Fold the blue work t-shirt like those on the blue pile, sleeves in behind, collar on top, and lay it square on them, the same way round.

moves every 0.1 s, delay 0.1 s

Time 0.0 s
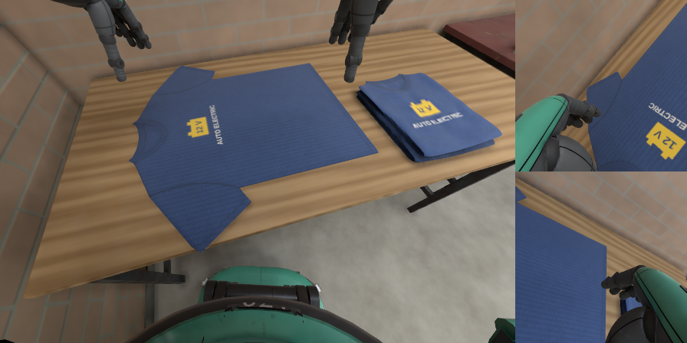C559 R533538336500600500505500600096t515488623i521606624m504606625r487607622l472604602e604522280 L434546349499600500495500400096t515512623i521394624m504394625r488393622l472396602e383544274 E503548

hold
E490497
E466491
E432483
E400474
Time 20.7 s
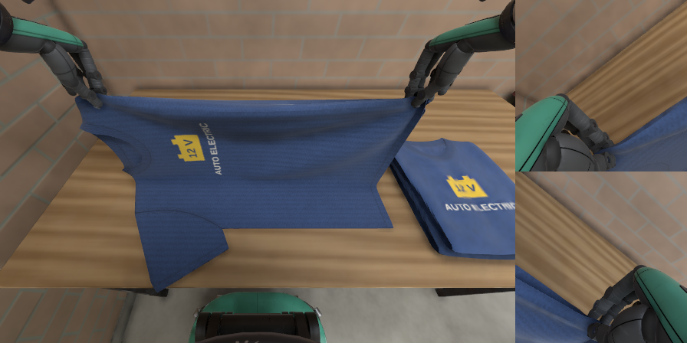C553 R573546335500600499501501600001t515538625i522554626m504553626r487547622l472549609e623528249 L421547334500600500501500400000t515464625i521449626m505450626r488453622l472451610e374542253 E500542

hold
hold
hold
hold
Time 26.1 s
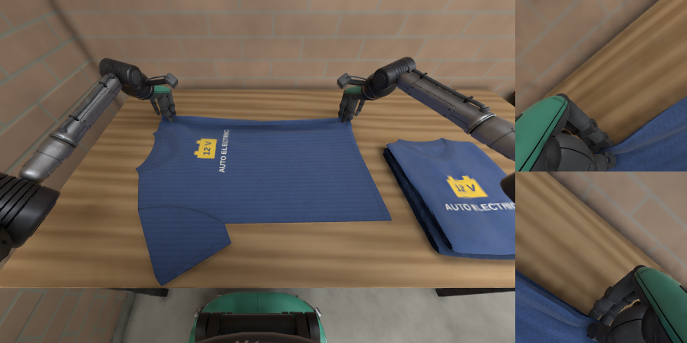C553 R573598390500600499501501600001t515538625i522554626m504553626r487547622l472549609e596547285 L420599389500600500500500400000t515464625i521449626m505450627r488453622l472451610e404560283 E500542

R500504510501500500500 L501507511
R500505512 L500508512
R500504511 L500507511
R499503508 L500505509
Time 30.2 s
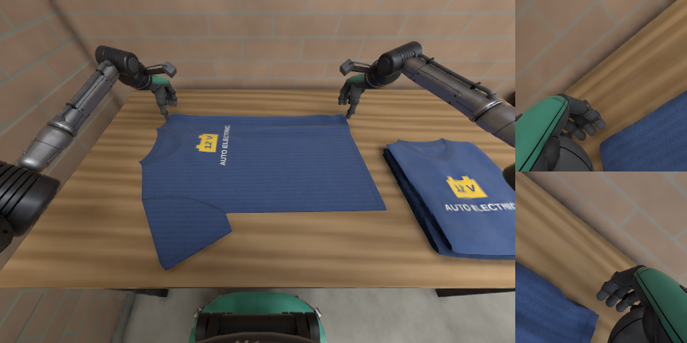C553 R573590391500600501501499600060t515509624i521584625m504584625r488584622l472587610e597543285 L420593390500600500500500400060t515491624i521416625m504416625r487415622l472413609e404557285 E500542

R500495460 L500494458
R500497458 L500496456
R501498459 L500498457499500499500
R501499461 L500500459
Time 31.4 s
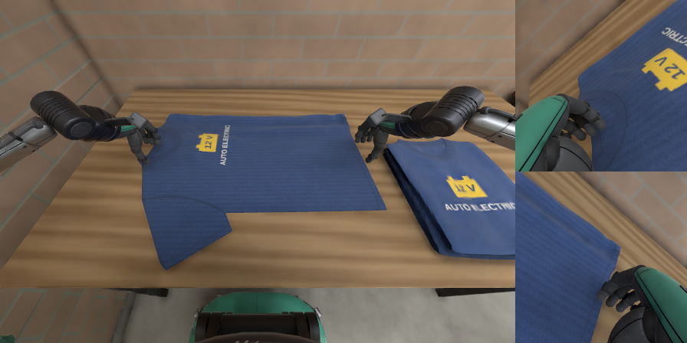C553 R573592344500600501501499600060t515509624i521584625m504585625r488584622l472587610e622537250 L421594342500600500500500400060t515491624i521416625m504416625r487415622l472413609e374551246 E500542

R501508479 L500507479
R501506485 L500505485
L500503493
R500500499
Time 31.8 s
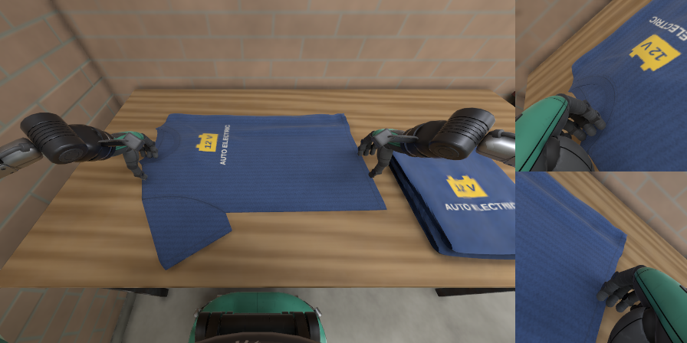C553 R574596335500600501500499600060t515509624i521584625m504584625r488584622l472587610e624534243 L422597332500600500500500400060t515491624i521416625m504416625r487415622l472413609e371542240 E500542

R500500501499500500500
hold
R500499500 L500499500500499500500
hold
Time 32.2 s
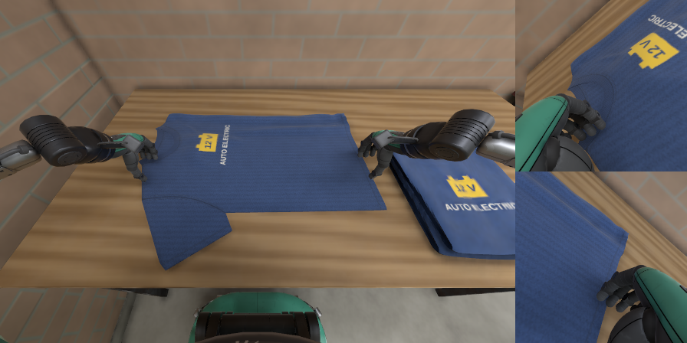C553 R574596335500600500500500600060t515509624i521584625m504584625r488584622l472587610e624534243 L422597332500600500500500400060t515491624i521416625m504416625r487415622l472413609e371542239 E500542

hold
R500504499 L500504500
R500509499 L499509500
R500513499 L499513500
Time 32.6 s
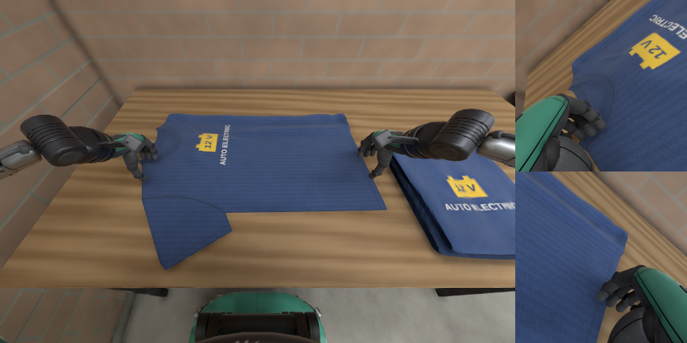C553 R574597335500600500500500600060t515509624i521584625m504584625r488584622l472587610e624535243 L422598332500600500500500400060t515491624i521416625m504416625r487415622l472413609e371543240 E500542

R500513499 L500513501
R500513499 L500513501
R500511499 L500511500
R500506499 L500506500
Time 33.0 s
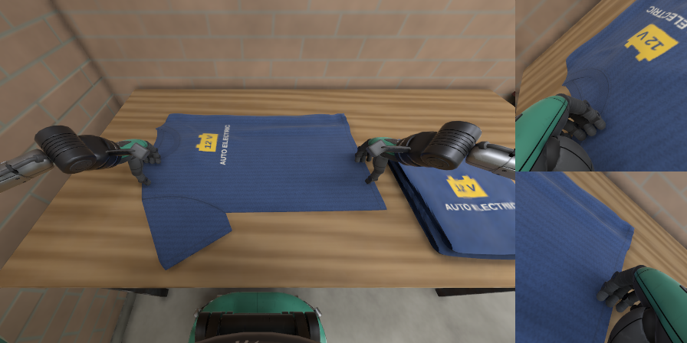C553 R574602335500600500500500600060t515509624i521584625m504585625r488584622l472587610e624536244 L421603333500600500500500400060t515491624i521416625m504416625r487415622l472413609e371545240 E500542

hold
hold
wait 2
R500501500 L500501500
R500502500 L500502500
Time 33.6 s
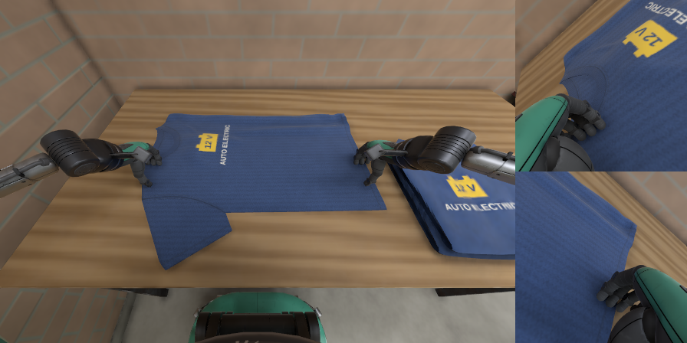C553 R574604335500600500500500600060t515509624i521584625m504585625r488584622l472587610e624536244 L421605333500600500500500400060t515491624i521416625m504416625r487415622l472413609e372546240 E500542

R500503500 L500503499
R500503500 L500503499
R499503500 Lm501499501
R499503500
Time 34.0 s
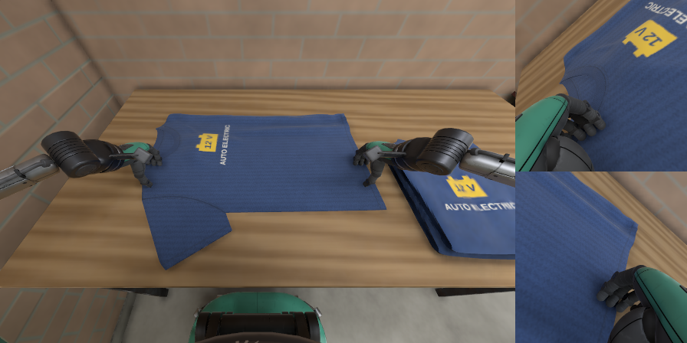C553 R574605335500600500500500600060t515509624i521584625m504584625r488584622l472587610e624537244 L421605333500600500500500400060t515491624i521416625m504416625r487415622l472413609e372546240 E500542

R500503500 L500504500
R500503500 L500504500i500499500
hold
Rm500500501 Lt500500501
L500503500
R500504500 Lm500499501
R500503500
hold
Rt501501500 Lt500499500i500502500m500501500r500505500l500505500
Lt500494499i500504500m500502499r500506500l500506500
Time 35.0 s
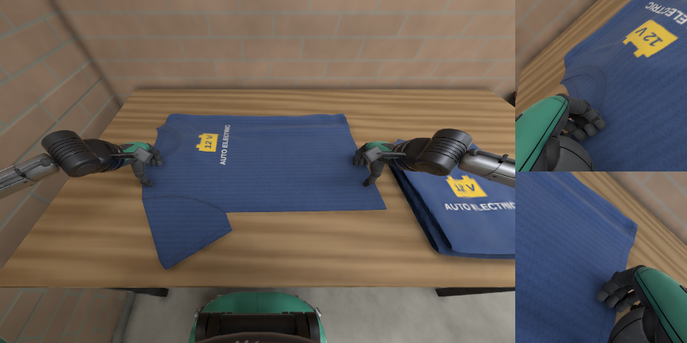C553 R574605335500600501500499600060t515509624i521584625m504584625r488584622l472587610e624537245 L421605333500600500500500400060t515491625i521415625m504416626r487415622l472413609e372546240 E500542

Lt500491499i500506500m500503499
Rm500501501 Lm500503500r500504500l500503500
Li500505500m500504500r500504500l500504500
Rt501501500 Lt500497500r500505500l500505500
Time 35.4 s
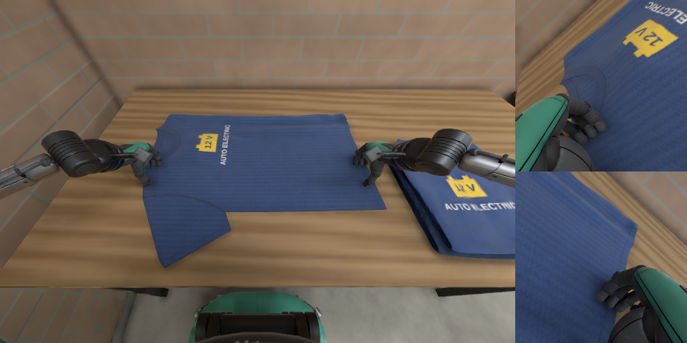C553 R574605335500600501500499600060t515509624i521584625m504584625r488584622l472587610e624537245 L421605333500600500500500400050t515485624i521420625m504419625r487422622l472420609e372546240 E500542

Lt500499500m500503500r500505499l500505500
Li500503500m500503500
Rt500503500i500498500m500498500r500498500l500499500 Lt500497500i500504500r500502500
R500503501t500505500i500495500m500495500r500495500l500496500 L500503501t501485498i500510499m500506500r500502500l500501500
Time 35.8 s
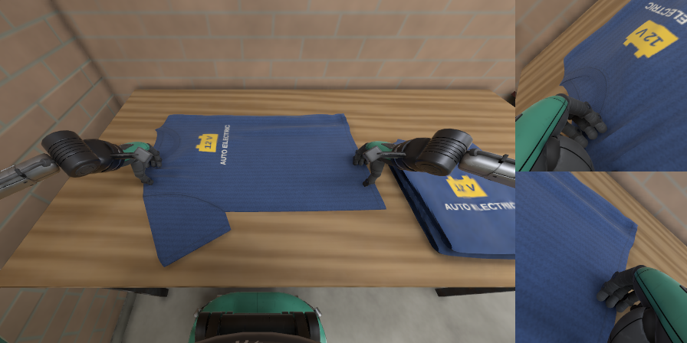C553 R574605335500600501500499600060t515509624i521584625m504584625r488584622l472587610e624537245 L421605333500600500500500400047t515484624i521422625m504423625r487427621l472425609e372546240 E500542

R500503502 L500503502t502470493i500517497m500509499l500502500
R500503503t500505500i500495500m500495500r500495500l500496500 L500504503t504461486i499523494m500513497r500503500l500503500
R500503504t500505500i500495500m500495500r500495500l500497500 L500503503t503469487i499520494m500513497r500506500l500506500
R500503504i500495500m500495500r500495500l500496500 L500502503t502482492i500515496m500511498r500508500l501508500
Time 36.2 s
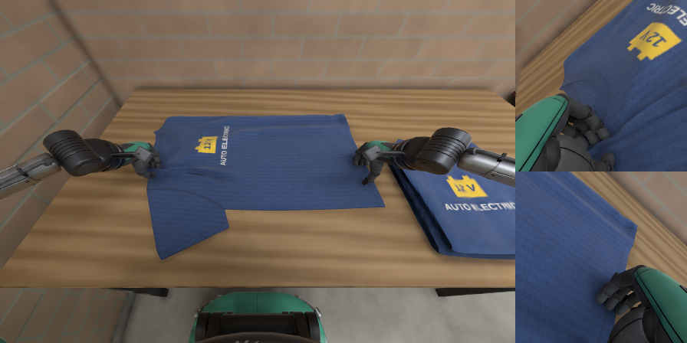C553 R574605336500600500500500600051t515513624i521579625m504579625r488579622l472582610e624537245 L421606334500600500500500400003t517454617i520438622m504434623r488430621l472428609e372548241 E500542

R500503503t500504500i500495500m500495500r500495500 L500502503i500515496m500509499r500507500l501508500
R500503503t500505500i500495500m500496500r500495500l500497500 L500503504t502484492i500516495m500509498r500506500l500506500
R500503504i500495500m500496500r500495500l500496500 L500504504t502482491i499517494m500509498r500505500l500505500
R500504504t500505500i500495500m500496500r500495500 L500504504t502480490i499518493m500509497r500505500l500504500
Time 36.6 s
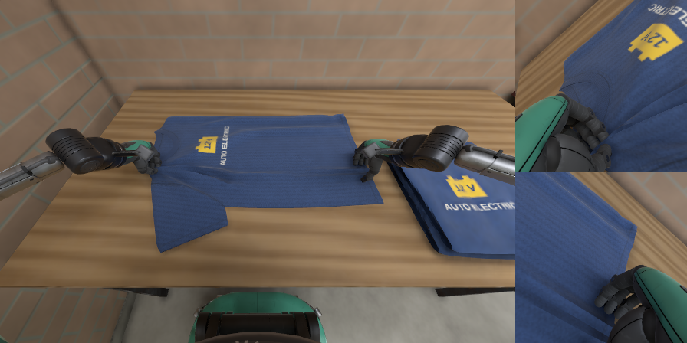C553 R574605338500600500500500600042t515516625i521573625m504573625r488572622l472578610e623538247 L421605336500600500500500400000t518455618i521440624m504439623r487438622l472437609e373550242 E500542

R500504504t500505500i500495500m500496501r500495500l501496500 L500504504m501509497r500504500l500504500
R500503504t500505500i500495500m500496501r500495500l501496500 L500504504t502479489i499519493m501509497r500503500l500503500
R501503504t500506500i501495500m500496500r500495500l500496500 L500504504t502478489m501510497r500503500l500503500
R500504504t500506500i501495500m500495500r500495500l500496500 L499504504i500520492
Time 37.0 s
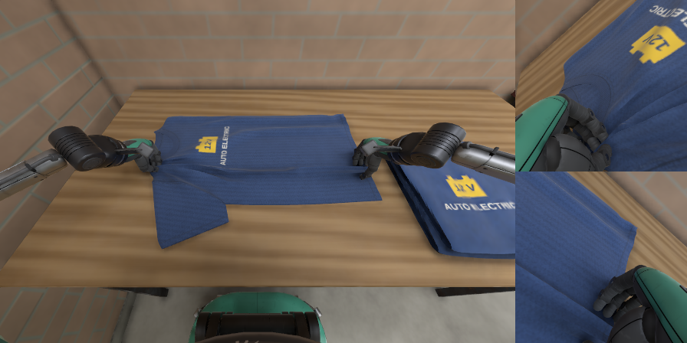C553 R574605339500600500500500600033t515519625i521568625m504567625r488566622l473573610e623539248 L421605337500600501500501400000t517455619i520440624m504441624r487443622l472441609e373551243 E500542

R500504504t500506500i500495500m500495500r500495500l500495500 L499504504t503477488i500521492m500510496r500503500l500502500
R500504504t500507499i500495500m500496500r500495500l500495500 L500504504t502476487m500511495l500502500
R501504504t500507499i500495500m500495500r500495500l500495500 L500504505i499522491r500503500
R501504504t500507499i500495500m500495500r500495500l500494500 L499504505t504475486l500502500
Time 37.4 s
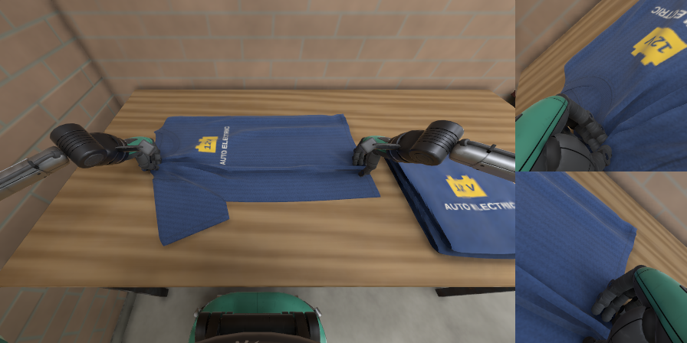C553 R573605341500600500500500600024t515523625i521562625m504562625r488561622l472568610e622539249 L421605338500600501500501400000t516455620i517441625m504442625r487445622l472444609e374552244 E500542

R500503504i500495500m500496500r500494500l500494500 L499504504i504522491m501511495
R500503504t500505500i500495500m500496500r500494500l500494500 L500504504r500502499
R500504504t500505500i500495500m500496500r500494500l500494500 L500504504t504474486
Rt500505500i500495500m500496500r500494500l500494500 Li503522491
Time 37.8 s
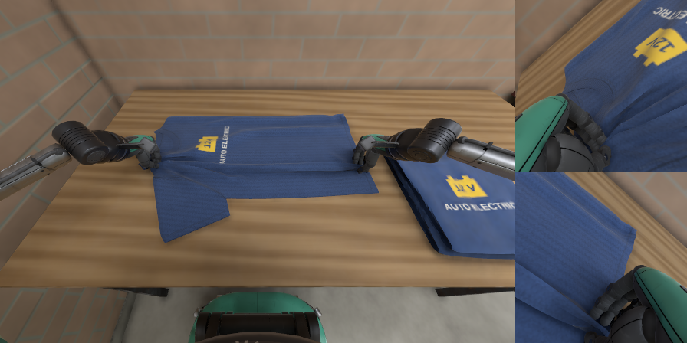C553 R573605342500600500500500600012t515528624i521556625m504556625r488554622l472560610e622540250 L421605340500600501500501400000t516455620i517441625m504443625r487446622l472445609e375553245 E500542

R501504501t500506500i500495500m500496501r500495500l500494499 Lm500511495l500501500
R501504501t500506500i500495500m500496501l501494499 Li502523490r501502500
Rt500507500i500495499m500495500l501494500 L500504500m500512495
Rt500508498i500495498m500498499 Lt502473485i499524490
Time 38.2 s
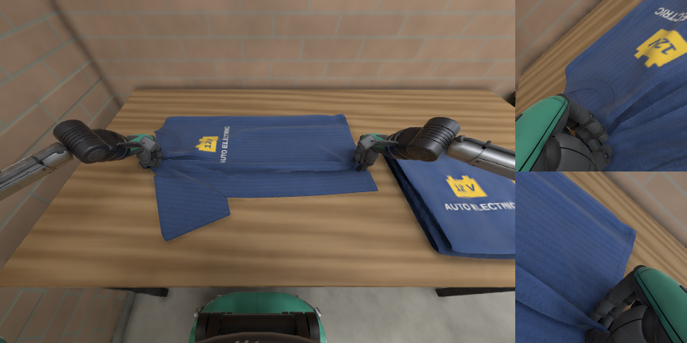C553 R574605343500600500500500600005t515531625i521551626m504551626r488548622l472553609e622540250 L421605341500600501501501400000t518455620i521441626m504443625r487446622l472446609e375554245 E500542

Rt502525492i499488495m501494497 L501504500t502473485r500502499l500501500
Rt504538482i497480490m501491495 Lr500502499
Rt505542478i496476488m501489494 Lt503472484i500525489m502512494r500503499
Ll500501500
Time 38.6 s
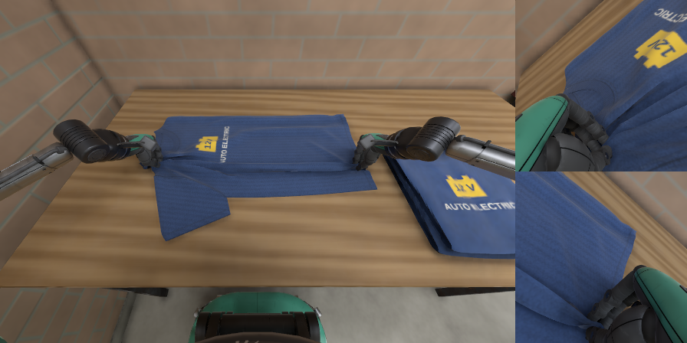C553 R573605343500600500500500600000t516535625i522550625m504549625r488547622l473549610e622540250 L421605341500600501501501400000t517456621i519441626m503443625r487447622l472447609e375554245 E500542

Rt505540478m501489494
Rt505541478m501488494
hold
hold
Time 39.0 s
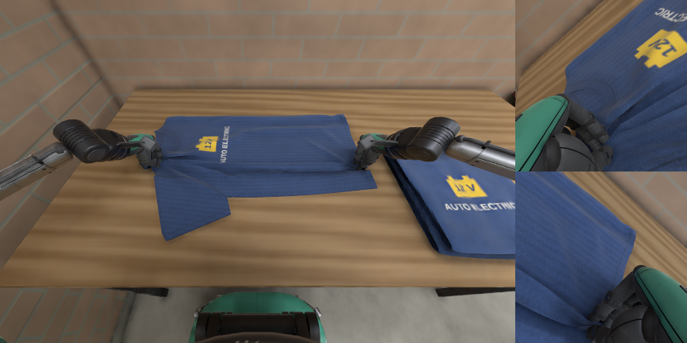C553 R573605343500600500500500600000t515535625i522549625m504548625r488547622l473549610e622540250 L421605341500600501501501400000t518456621i520441626m505443625r487449622l472448609e375554245 E500542

hold
hold
R501498503 L500499503
R501493506 L500493506499501500500
R501487509 L500487509499501500500
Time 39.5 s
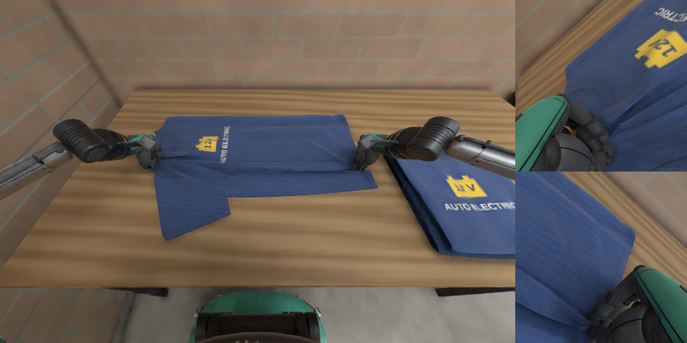C553 R574604343500600500500500600000t515535625i522549625m506548625r488547622l473549610e622540251 L421604341500600500500500400000t518455621i520441626m505443625r487449622l472448609e375554246 E500542

R500483510 L500483509m500513494
R500482510 L500481510
R500481511 L500480511
R500480513 L500480513
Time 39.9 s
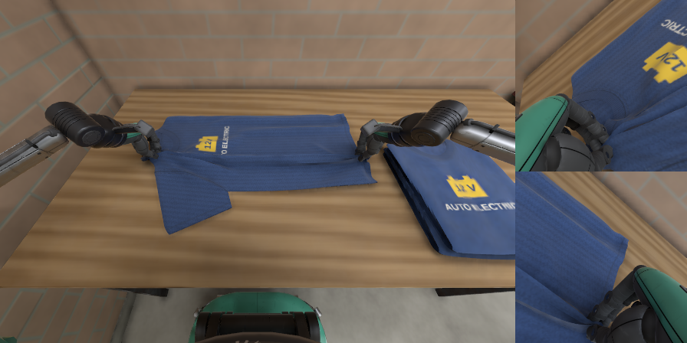C553 R574597347500600500501500600000t515536625i522549625m506548625r488547622l473549610e621540253 L421597345500600499500499400000t518456621i520441626m505443626r487449622l472448609e377555250 E500542

R500480515 L500480515500501500500t503471484
R501479516 L501479516
R501478517t505541478 L500478516r500501500
R500477517 L500477517l500501500
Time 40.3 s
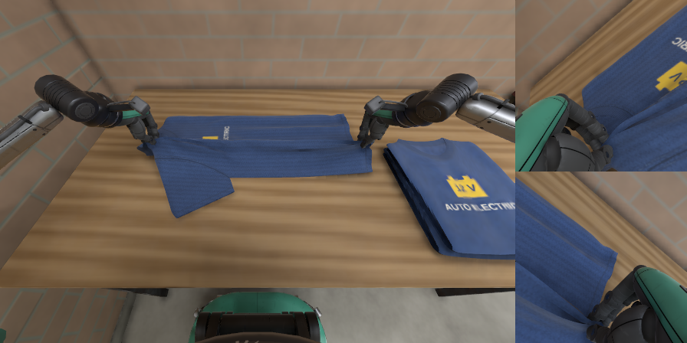C553 R574589353500600500501500600000t515536625i522549625m506548625r488547622l473549610e619540257 L421589351500600499499499400000t518455621i520441626m505443626r488450622l472448609e379556255 E500542

R500477518 L500477518
R500477519 L500477518i499526488
R500477519 L501477519500500501500
R500477519 L501477520
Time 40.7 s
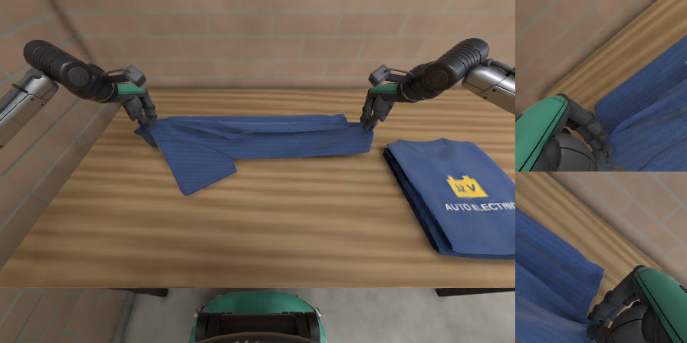C553 R574578362500600500501500600000t516536625i522549625m506548625r488547622l473549610e615540265 L421578359500600499499499400000t518455621i521440626m505443626r487450622l472449609e385556265 E500542

R500478520e490494517 L500477520
R500478520 L500477519
R500478520 L501477520
R500479520 L501480520
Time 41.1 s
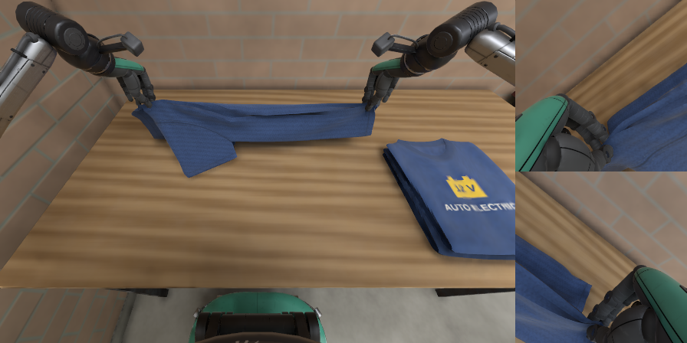C553 R574569371500600500501500600000t516536625i522549625m506548625r488547622l473549610e610538273 L421569368500600499499499400000t518455621i521440626m505443626r487450622l472449609e391553275 E500542

R500479520 L501480520
R500481519 L500481519
R500482519 L500481519
R500483518 L501483518
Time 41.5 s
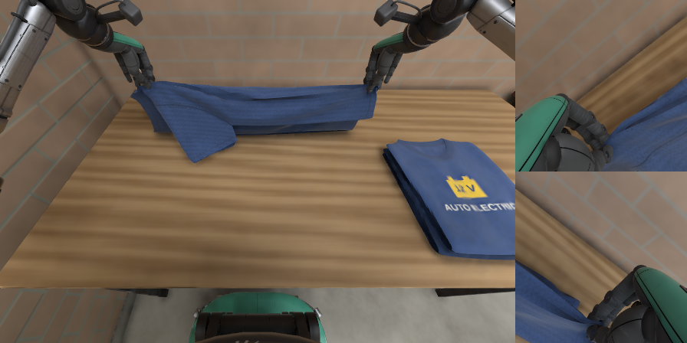C553 R574561378500600499501501600000t516536625i522549625m506548625r488547622l473549610e606536279 L421562376500600499499499400000t518455621i521440626m505443626r487450622l472449609e395549281 E500542

R500484518 L501484518
R500486517 L501486516500500501500
R500486515 L500487515
R500488513 L500488514
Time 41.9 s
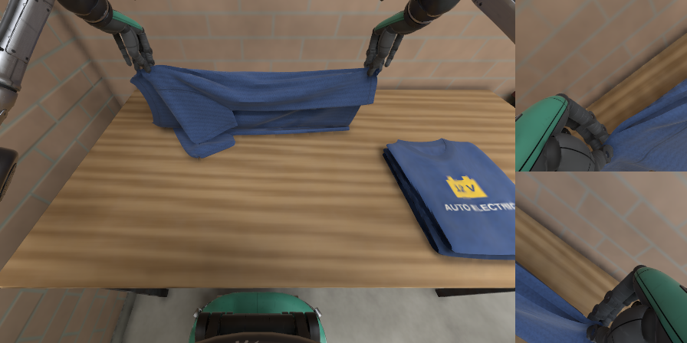C553 R574554387500600499501501600000t516536625i522549625m506548625r488547622l473549610e597532287 L421554385500600499499499400000t518455621i521440626m505443626r487450622l472449609e403542289 E500542

R500490511 L500490511
R500494507 L501494506
hold
hold
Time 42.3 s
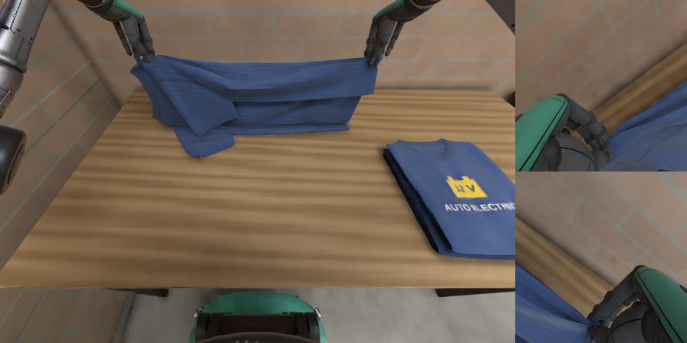C553 R574551391500600499501501600000t516536625i522549625m506548625r488547622l473549610e594530290 L421551389500600499499499400000t518455621i521440626m505443626r487450622l472449609e406539292 E500542

hold
hold
hold
hold
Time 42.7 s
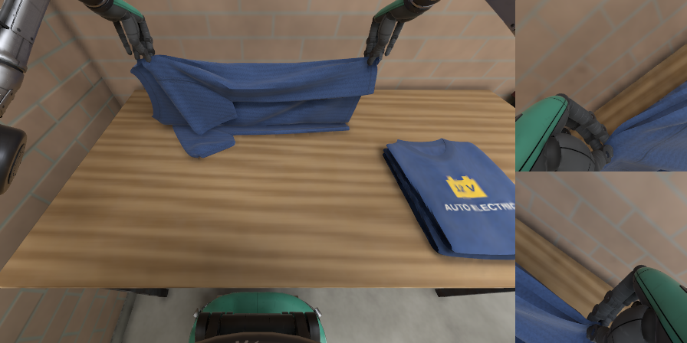C553 R574551391500600500501500600000t516536625i522549625m506548625r488547622l473549610e594530290 L421551389500600499499499400000t518455621i521440626m505443626r487450622l472449609e406539292 E500542

L500499500
hold
hold
hold
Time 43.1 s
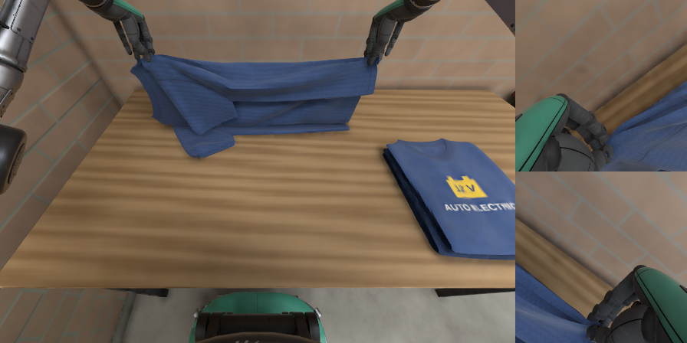C553 R574551391500600500501500600000t516536625i522549625m506548625r488547622l473549610e594530290 L421551389500600499499499400000t518455621i521440626m505443626r487450622l472449609e406539292 E500542

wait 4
R500499499 L499500499
R501501495502500500500 L499501495502500500500
R502504490504500500500 L498503490504500499500
R502507485506500500500 L497504485506500499500
R502508483506500500500 L498505483507500500500
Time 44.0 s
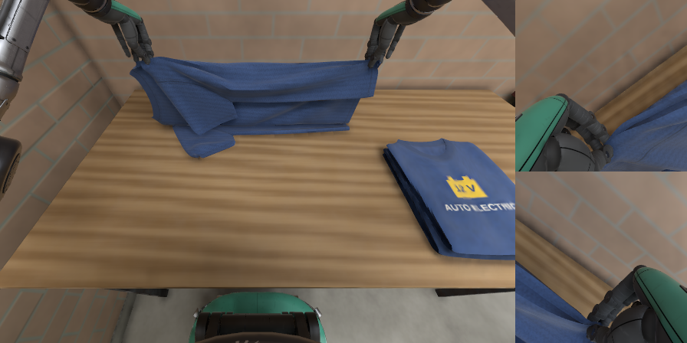C553 R574553387500600505501495600000t516536625i522549625m506548625r488547622l473549610e600533285 L421553385500600504499504400000t518455621i521440626m505443626r487450622l472449609e401544287 E500542

R501509483507499500500e523507477 L498508482508500500500
R501511483508499500500 L497510483508500499500
R501513483508500500500 L497511483508500499500e477513473
R501514483508500501500 L498512483509500499500
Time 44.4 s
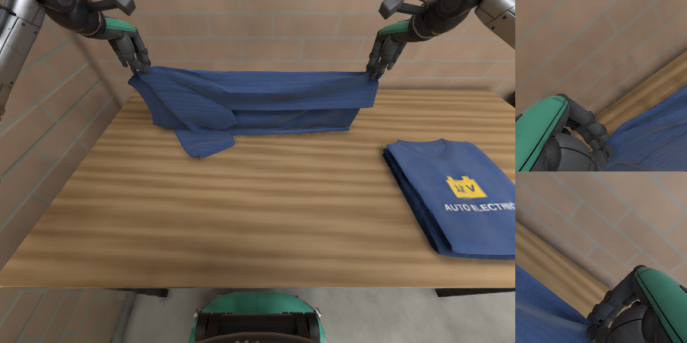C553 R575557381501599517500483599000t516536624i522549625m506549626r488547622l473549610e609536275 L420556379500599517499517401000t518455621i521440626m505443626r487450622l472449609e392551277 E500542

R501515483509500501500 L498514483510499499500
R501516483510500500500 L498515484510499499500
R501518484510500500500 L499517484509500500500
R501519485509500500500 L498518485509500500500
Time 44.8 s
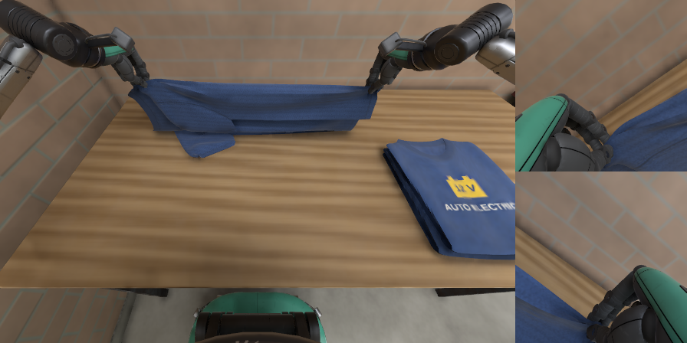C553 R575564374501595531500469595000t516536624i522549625m506549626r488547622l473549610e617539263 L420563372500595531500531405000t518455621i521440626m505443626r487450622l472449609e383555264 E500542

R501518487509500500500 L499519487509500500500
R500518488509500501500 L499519488509500500500
R500518489508500501500 L499518490508500500500
R500516491507500500500 L500518491507500499500
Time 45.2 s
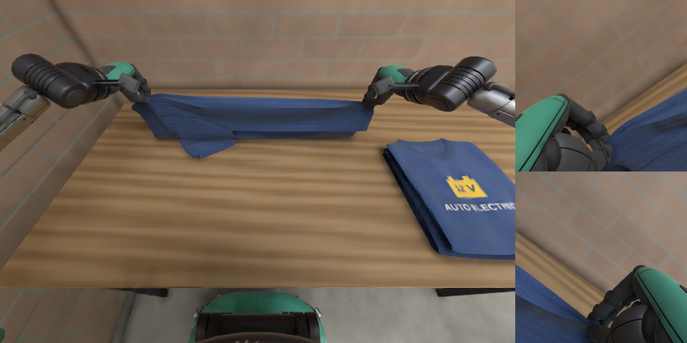C553 R575572370500590543500457590000t516536624i522550625m506549626r488547622l473549610e620540255 L420570367500590543500543410000t518455621i521440626m505443626r487450622l472449609e379557253 E500542

R500514493506500500500 L500516493506500500500
R500512494505500500500 L500514494505500500500
R500507497503500500500 L500507497
R500502499 L500502499501500500500
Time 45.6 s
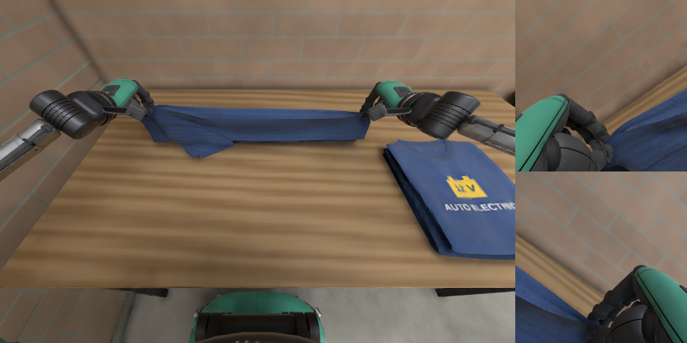C553 R575577367500587550500450587000t516536624i522550625m506549626r488547622l473549610e621541251 L420576365501587550500550413000t518455621i521440626m505443626r487450622l472449609e377558247 E500542

R500500500
hold
hold
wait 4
R500505498501500500500 L499505498501500500500
